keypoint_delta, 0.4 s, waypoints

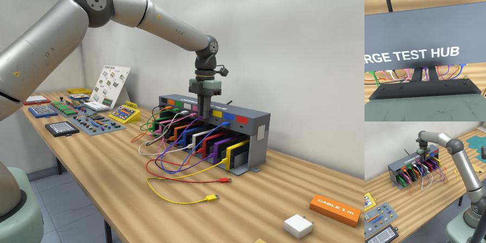R 76 198 781, -1 100 -1, 65 0 -76, 15. Base. Camera 344, 0 28 96, 100 -1 0

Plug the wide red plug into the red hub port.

R499500499492500514512500491 B500500500
